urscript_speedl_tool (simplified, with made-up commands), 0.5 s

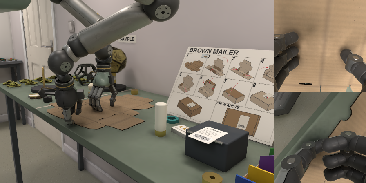R -236 307 834, -1 94 34, -1 -34 94, 0, tips 0 1 144, 23 11 109, 0 11 109, -23 11 109. L -140 302 1017, 0 100 -1, 67 1 75, 65, tips 0 41 145, 23 -41 146, 0 -42 147, -23 -41 147. Base. Camera 322, 0 23 97, 100 0 0

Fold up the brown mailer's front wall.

right: speedl(in_tool([-0.006, 0.009, -0.008, 0.00, 0.00, 0.00]), a=5)
right: rq_move(255)
right: set_thumb([0.000, 0.000, 0.000])
right: set_index([0.000, 0.000, 0.000])
right: set_middle([0.000, 0.000, 0.000])
right: set_ring([0.000, 0.000, 0.000])
left: speedl(in_tool([0.000, -0.004, 0.000, 0.00, 0.00, 0.00]), a=5)
left: rq_move(127)
left: set_thumb([0.000, -0.001, 0.002])
left: set_index([0.000, 0.000, 0.000])
left: set_middle([0.000, 0.002, 0.000])
left: set_ring([0.000, 0.002, -0.002])
set_base([0.000, 0.000, 0.000])
